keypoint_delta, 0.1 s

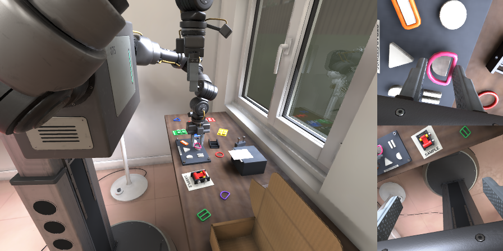R 12 126 531, 0 100 0, 6 0 -100, 110. L 55 512 798, 0 100 0, 98 0 22, 36. Base. Camera 555, 1 45 89, 100 -2 0

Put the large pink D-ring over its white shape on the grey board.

R500500500 L501510500466500492534500507 B500500500
